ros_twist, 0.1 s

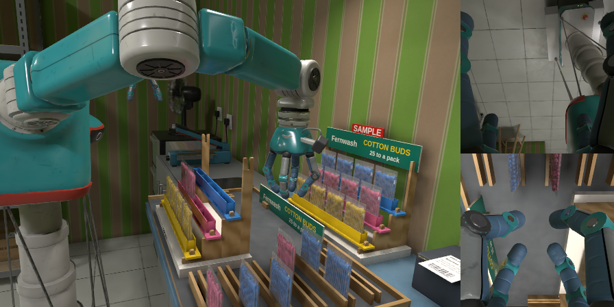R 477 -452 177, 0 0 -100, -64 77 0, 34, tips 0 -24 123, 24 0 123, 0 23 123, -24 0 123. L 332 269 321, 0 -1 -100, 62 -78 0, 126, tips 0 73 123, 73 0 123, 0 -73 123, -73 0 123. Base. Camera 108 -936 372, 43 88 -21, 90 -43 3

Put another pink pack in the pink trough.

right_twist: {linear: {x: -0.074, y: -0.143, z: -0.139}, angular: {x: 0.00, y: 0.00, z: 0.00}}
right_gripper: {position: 0.034}
right_thumb: {thumb_x: 0.000, thumb_y: 0.000, thumb_z: 0.000}
right_index: {index_x: 0.000, index_y: 0.000, index_z: 0.000}
right_middle: {middle_x: 0.000, middle_y: 0.000, middle_z: 0.000}
right_ring: {ring_x: 0.000, ring_y: 0.000, ring_z: 0.000}
left_twist: {linear: {x: 0.000, y: 0.000, z: 0.000}, angular: {x: 0.00, y: 0.00, z: 0.00}}
left_gripper: {position: 0.126}
left_thumb: {thumb_x: 0.000, thumb_y: 0.000, thumb_z: 0.000}
left_index: {index_x: 0.000, index_y: 0.000, index_z: 0.000}
left_middle: {middle_x: 0.000, middle_y: 0.000, middle_z: 0.000}
left_ring: {ring_x: 0.000, ring_y: 0.000, ring_z: 0.000}
cmd_vel: {linear: {x: 0.000, y: 0.000}, angular: {z: 0.00}}
